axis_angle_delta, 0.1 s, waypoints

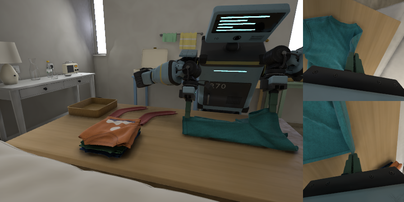R 517 -191 84, 36 0 -93, 93 -3 36, 2. L 506 129 141, 32 -1 -95, 95 -2 32, 4. Base. Camera 1252 -126 354, -92 -29 -27, -30 95 0

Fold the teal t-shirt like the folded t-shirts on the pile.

right position: -2.1 0.2 -1.6; rotation: -0.06 -1.00 0.00 6.0; gripper: 0.3
left position: -5.4 0.4 -3.0; rotation: 0.00 -1.00 0.04 0.8; gripper: 0.5
base: 0.0 0.0 0.0
